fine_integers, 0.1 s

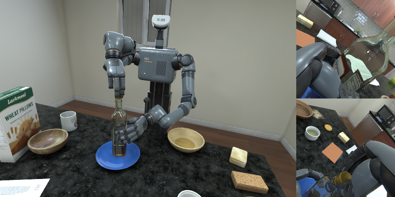R 720 24 1213, 1 1 -100, 85 53 1, 23, tips 17 24 124, 25 62 124, 6 64 124, -14 43 56. L 719 19 1037, 43 -87 -24, -90 -44 0, 55, tips 17 -11 123, 27 -82 125, 6 -84 124, -16 -85 121. Camera 1251 315 1422, -89 -28 -36, -32 95 6
71965,2424,121297,15182,27477,146,2298,1717,2382,12364,2492,6249,12439,560,6412,12420,-1360,4326,5614,71920,1938,103743,17456,-10957,13733,5539,1715,-1112,12349,2679,-8240,12460,560,-8362,12432,-1600,-8500,12098

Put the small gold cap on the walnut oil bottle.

72064,2363,121375,15188,27478,155,798,2055,5784,11163,2401,4558,11779,560,4676,11635,-1341,4336,5616,71998,1929,103622,17481,-10953,13704,4066,2092,-5102,11254,2776,-6203,12167,460,-7030,12233,-2000,-7989,12074
